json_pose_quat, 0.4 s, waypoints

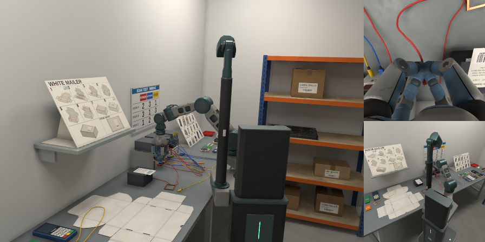R 365 494 116, 1 1 -100, -36 93 1, 0, tips 0 -8 157, 9 0 157, 0 8 158, -9 0 158. Base. Camera -1463 371 731, 98 -1 -20, 0 -100 3
{"arm": {"position": [0.365, 0.494, 0.116], "rotation": [0.003, -0.183, 0.983, 0.003], "gripper": 0.000, "thumb": [0.000, -0.008, 0.157], "index": [0.009, 0.000, 0.157], "middle": [0.000, 0.008, 0.158], "ring": [-0.009, 0.000, 0.158]}, "base": [0.000, 0.000, 0.000]}

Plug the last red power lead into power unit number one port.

{"arm": {"position": [0.428, 0.460, 0.163], "rotation": [-0.012, -0.186, 0.982, -0.022], "thumb": [0.000, 0.028, 0.127], "index": [-0.040, 0.000, 0.106], "middle": [0.000, -0.042, 0.104], "ring": [0.042, 0.000, 0.105]}}
